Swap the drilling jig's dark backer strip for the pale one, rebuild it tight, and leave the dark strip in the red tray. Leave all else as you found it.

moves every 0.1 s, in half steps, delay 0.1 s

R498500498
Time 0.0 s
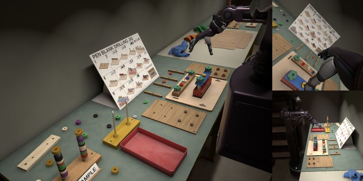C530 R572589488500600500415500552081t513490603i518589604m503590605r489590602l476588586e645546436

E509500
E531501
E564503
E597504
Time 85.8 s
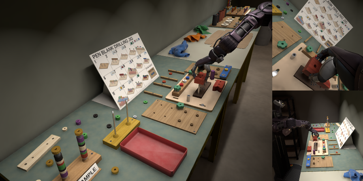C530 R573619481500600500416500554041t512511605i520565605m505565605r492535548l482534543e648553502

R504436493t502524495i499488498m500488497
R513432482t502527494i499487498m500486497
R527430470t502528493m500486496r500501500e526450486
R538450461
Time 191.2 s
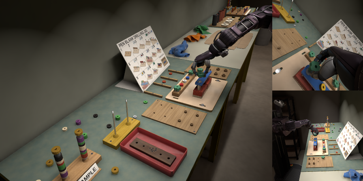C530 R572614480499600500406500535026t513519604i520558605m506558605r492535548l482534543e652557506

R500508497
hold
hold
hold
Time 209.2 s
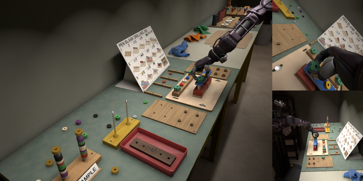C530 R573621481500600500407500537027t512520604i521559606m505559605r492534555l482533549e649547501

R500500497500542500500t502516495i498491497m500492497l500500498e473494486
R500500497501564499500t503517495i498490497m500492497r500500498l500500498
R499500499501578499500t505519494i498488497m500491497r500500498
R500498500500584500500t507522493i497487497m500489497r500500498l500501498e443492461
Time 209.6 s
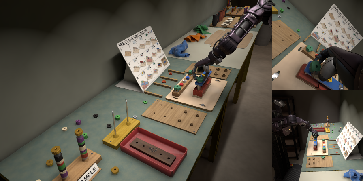C530 R573621480500600500424500565025t509521604i521558605m505558604r492534552l482533546e644546498

R501498499500578500500t508523492i497487496m500489496r500500498e444486454
R501500499500562500500t509523492r500500498l500501498e454478452
R501498499500542500500t510523492r500501498
R503498500500522500500
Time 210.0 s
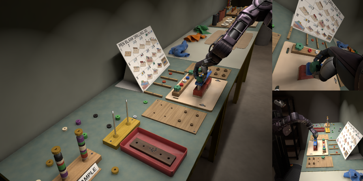C530 R572621480500600499459500591024t507522603i522557605m505558605r492534549l482534545e633544490

Rt513522492i496487496r500501499l500501499
Rt514521493i496488496r500501499
Rm500490497
Rt514520494m500491497r500501499
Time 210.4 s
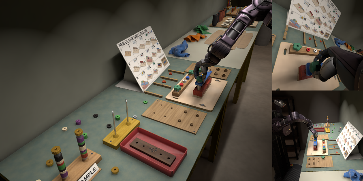C530 R572621480500600500467500595024t507521603i522557605m505558605r492535548l482535543e632543488

R501498499500512500500e491488483
R501500499500524500500e480480468
R501498499501540499500t514521493
R500498497500550500500
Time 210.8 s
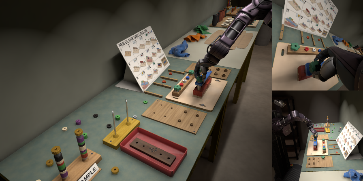C530 R573621481500600500477500597024t508521604i521559605m505557604r492536547l482535543e630541485

R500500497500550500500t515522492i496486496
R500500497500540500500
R500498497500524500500
Rt517524492i497485496
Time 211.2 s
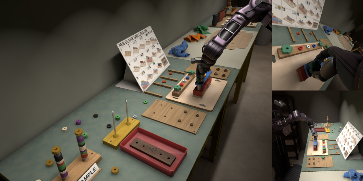C530 R573621481500600500506500600025t508521604i520559605m505557604r492536547l482535543e625543481

Rt517524491m499491497
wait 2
Rt510513497i498492498m500495498
R500496497t501501500i500499500m500499500
R500490497t500498500i500502500m500502500e500490492
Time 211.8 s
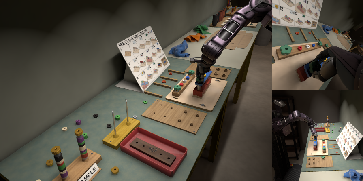C530 R573621481500600500508500600025t507521604i520559605m506558605r492536547l482535543e625543481

R500482497t501496500i500504500m500504500e502484491
R501466501501500499500t503490500i500509500m500509500r500500501l500500501e510476493
R505456510501496499500t505487500i500511500m500511500r500499503l500498502e521470498
R513460536500486500500t504492500i500506499m500507500l501498505e538462505
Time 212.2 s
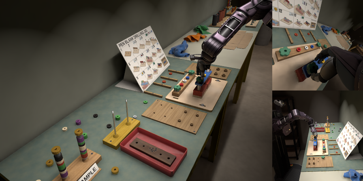C530 R573616481500600500508500600039t509513604i520566606m506565605r492536548l482535543e625540480

R521472563500474500500t503497501i500501500r500499505l500499503e553464522
R528486585500466500500t501501501e569488552
R529500595500462500500l500500501
R532510601500462500500r500500503l501499503
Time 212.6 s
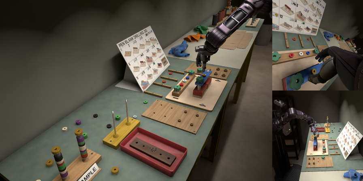C530 R577611494500600500490500599049t512508605i520570606m506569605r492534553l482534547e635534484

R532514601500460500500r500500502l500500501e584532569
R531518596500460500500t501500500l500500501e587556574
R531524599501460501500r500500501l500500501e591576575
R531528599501462501500e586580563
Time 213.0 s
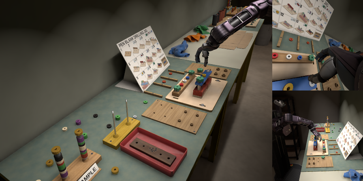C530 R583615515500600499462501593048t512509605i520570606m506569605r492534555l482533549e652541499

R531532599501460501500e577574546
R531538599501460501500
R531542596503460500500
R528548591501464499500
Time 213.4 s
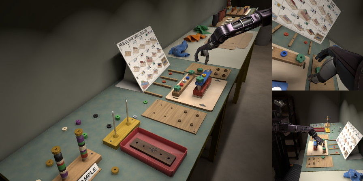C530 R590622535500600499439500579048t513509605i520570606m506569605r492534556l482533550e667556509

R525552580500468500500
R520552561501474501500
R513548542501482501500
R508538521503490500500
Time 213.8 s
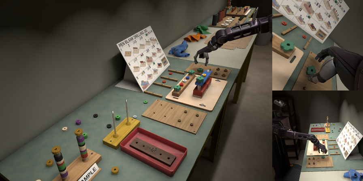C530 R594631550500600499425501566048t513509605i520570606m506569605r492534556l482533550e672566512

R502524507
R500510500
R500502497500498500500
hold
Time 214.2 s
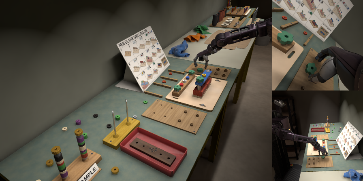C530 R595637553500600500422500563048t513509605i520570606m506569605r492534556l482533550e671571512

R500498497500500500500
hold
hold
R498504496
R497510497500498500500
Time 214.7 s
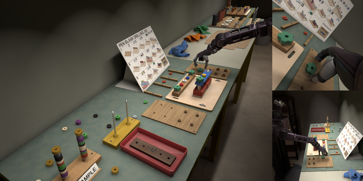C530 R595637553500600500422500562048t513509605i520570606m506569605r492534556l482533550e671571512

R499518499
R500522497
R501522496e496504499
R500514497
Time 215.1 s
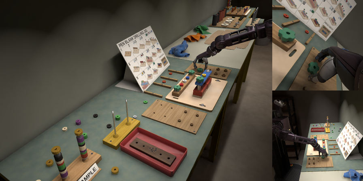C530 R595641553500600499421500562048t513509605i520570606m506569605r492534556l482533550e670573512

R499506499
hold
hold
hold
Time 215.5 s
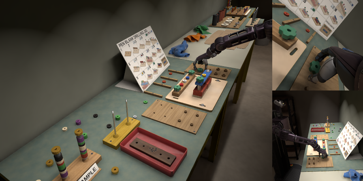C530 R595643553500600499421500562048t513509605i520570606m506569605r492534556l482533550e669573512

Rt500511500i500489500m500488501
hold
Rt500511500i500488500m500488500
Rt500505499
Ri499498499m500497498
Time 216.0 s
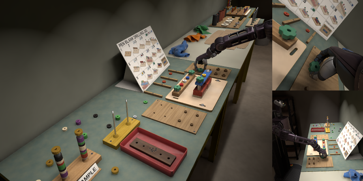C530 R595643553500600500421500562029t513517605i520559606m506559606r492534556l482533550e669573512

Rt501510498i499497499m499496498r500500498l500500499
Rt501516496i499495498m499493497l501500498
Ri499494498r500500497
R500494497t501516496i499492498m500491497l501500498
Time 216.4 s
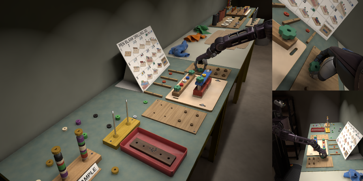C530 R595643553500600500421500562028t513518605i520558605m505558605r492534555l482533549e669573512

R500486497t500510498i499494499m500493498r500500498l500500498
R500472492r500500498l500500498
R499456483r500500498l500500498
R497442468r500500498
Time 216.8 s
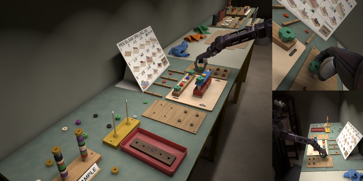C530 R595641553500600500421500562027t513519604i520558605m505558605r492534552l482533546e670572512

R498430449
R496426431r499500498l500501498
R495428417t500512497i499494498r499500498e522446491
R493434407t500514497i499493498m501493498r500501498e516448488
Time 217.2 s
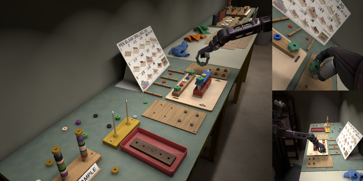C530 R594628544500600500421500562027t513519604i520558605m505558605r492534550l482533545e674564511

R492440403t500515496i499492498m501492497l500501499e509452487
R492450400r500501499
R492460400r500501499
R493480410t502515497
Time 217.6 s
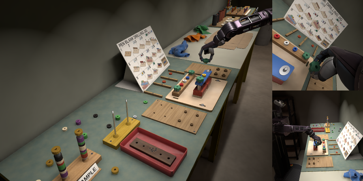C530 R593616525500600500421500562026t512519604i520557605m506558605r492535548l482535543e677554509

R494500427
R497516451
R497520473
R498516490
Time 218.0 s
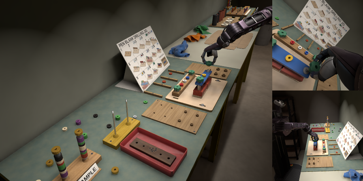C530 R592614510500600500421500562026t512518604i520557605m506558605r492536547l482535543e675551508

R500508497
hold
hold
hold
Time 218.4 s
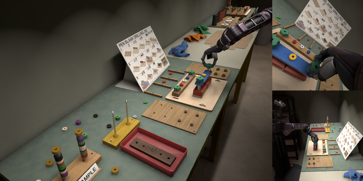C530 R592617510500600500421500562026t512518604i520557605m506558605r492536547l482535543e674552508

R497500500
R496502502499500499500
R497504500
R499506499
R500508497
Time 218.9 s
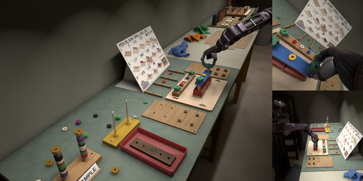C530 R591617510501600499421501562026t512518604i520557605m506558605r492536547l482535543e673553509

R500508497
R500510497
R500510497
hold
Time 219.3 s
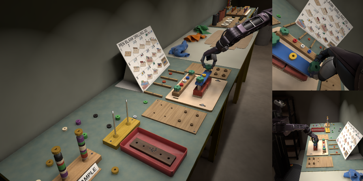C530 R591619510501600499421501561026t512518604i520557605m506558605r492536547l482535543e673554509

hold
R500500497501508501500e496494499
R501500496501514501500
R501500496501518501500
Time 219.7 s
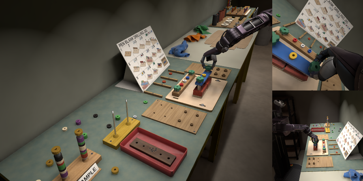C530 R591620510500600499422501563026t512518604i520557605m506558605r492536547l482535543e673554509

R501502496503520500500
R501502496501532499500t503515496m499492498r499501500
R501502496501550499500
R501502496500576500500e434476480
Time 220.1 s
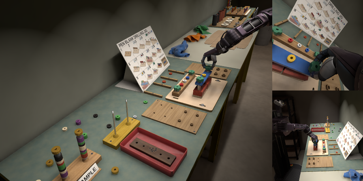C530 R591620510500600500433500574026t512519604i520557605m505558605r492536547l482535543e670553509

R501502496500600500500e403442454
R500502494499614499500e381424428
R501502496501614499500e381432417
R500500497501594499500e411466437
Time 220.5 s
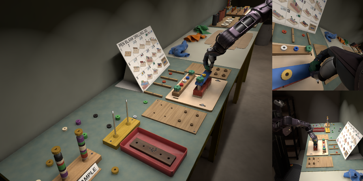C530 R592620510500600499489501599025t512520604i521558605m505558605r491536547l482535543e653544501

R500500497501568499500
R500500497500538500500
hold
hold
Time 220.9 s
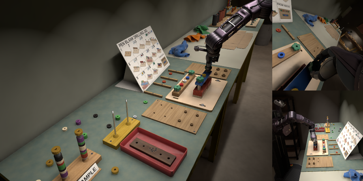C530 R592620510500600500538500592025t512520604i521558605m505558606r491536547l482535543e640540492

hold
R500500497t501507499i499495499m500496499
R501500501t499500500i500499500m500499500
R505498507t500498500i500502500m500502500
R509498514t500497500i500505500m500505500
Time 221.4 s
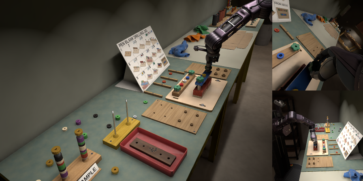C530 R592620510500600500539500592026t512519604i521558605m504558606r491536547l482535543e640540492

R502496518500496500500t500491500i500512500m500513500r500500501l500500501
R492498520500492500500t500492500m500511500r500498505l501498502
R485500525500486500500t501495500i499506500m501506500r500499503l500498504
R484500529500482500500r501498504l500499503
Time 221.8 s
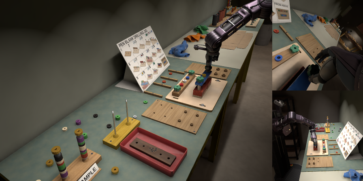C530 R592620513500600500537500593050t510506604i521568605m505569606r491536549l482534544e641541494

R491500533501478501500t503502500r500498503l500500502
R503500532501478501500t503506500
R517498526500478500500t501508500r500500502l500500501e529492510
R526498516500478500500t498509500m500500499l500500501
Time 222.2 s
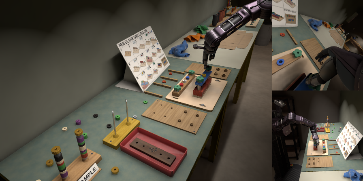C530 R590620519500600500523500597057t516500604i520570605m505570606r492533553l482533547e644542496

R533500500501478499500t493509500l500500501
R531500485500478500500t492506500r500500501l501500501
R523502472500476500500t488501500l501500501
R510502463500476500500t488494501l500500501
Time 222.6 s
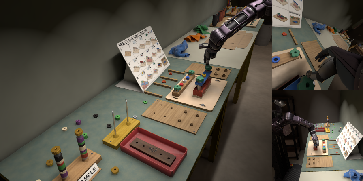C530 R594620522500600500511500599043t522514604i520570605m505570605r492533554l482533548e651540498

R491502459501476499500t490490501l500500501
R477502463501476499500t494488501l500500501e497504503
R468500473500476500500t499489500e495516509
R463500485500478500500t503490500e493518507
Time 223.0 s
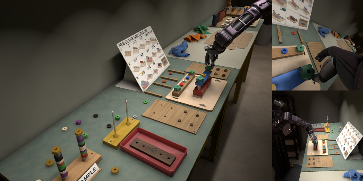C530 R595620516500600501495499600042t506515604i520570605m505570605r492533555l482533549e653539498

R460500499500478500500t507494500e492518506
R464500510500478500500t509497500e499522513
R474498522500478500500t510502501e511530521
R486500530500478500500t508505501e527534527
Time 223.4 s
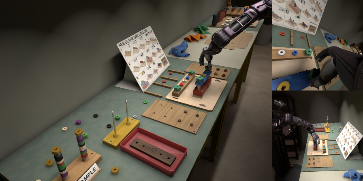C530 R587620514500600500477500597057t507500604i520570605m505570605r492533555l482533550e651543500

R501500531500478500500t504507501e537534528
R514500526501478501500t500510500e543524524
R525500517501480501500t496511500e550522522
R533502506500478500500t493510500e555522520
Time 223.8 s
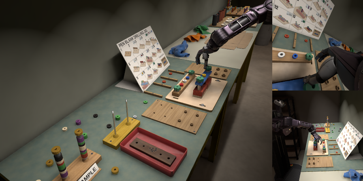C530 R585620519500600500463500593055t524502604i520570605m505570605r492533555l482533550e657549504

R534502490499478499500t490504500e550516516
R529504475500476500500t488497501e540508510
R517504461500476500500t487489501
R502504453501476499500t488484501
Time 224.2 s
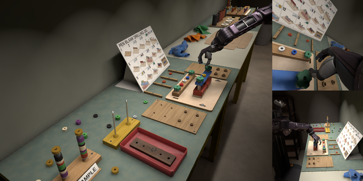C530 R591619520500600500450500587034t518523603i520570605m505570605r492533555l482533550e666551507

R484504455500476497500t493481501
R470502464500478500500t500485500
R465502479500478500500t504489500
R463500493500478500500t508495501
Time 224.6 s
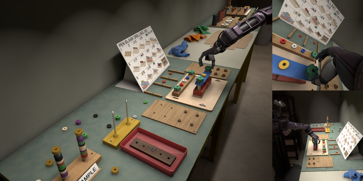C530 R590620513500600500438500579049t503508603i520570605m505570605r492533555l482533550e666551507

R466500507500478500500t509500501
R471500517500478500500t509505501
R484502526500478500500t506509501
R498502531500480500500t501511501e517504505
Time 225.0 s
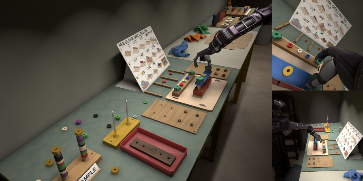C530 R583620512500600500427500568061t512496604i520570605m505570605r492533555l482533550e663553507

R514500529500480500500t496511501e527502506
R526500522501478501500t490511501e536502506
R533502509500476500500t487506500
R538504494500476500500t485498500
